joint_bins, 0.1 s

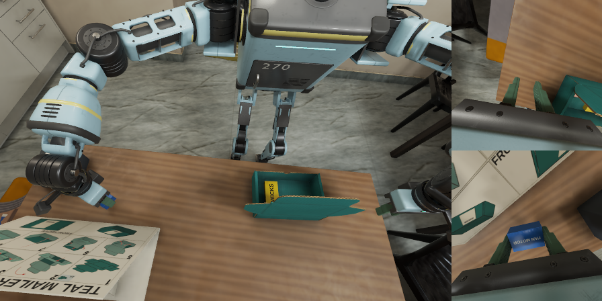R joints 122 61 -115 61 -78 75 -156, 541 -578 866, 0 -1 -100, -46 -89 1, 59. L joints 132 40 -115 90 102 -76 47, 560 251 930, 1 1 -100, 1 -100 -1, 30. Torso joints 411. Base. Camera 705 -225 1497, -48 2 -87, -3 100 4

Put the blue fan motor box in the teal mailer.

135 132 130 142 124 134 135 128 128 128 128 128 128 128 128 69 128 128 128 128
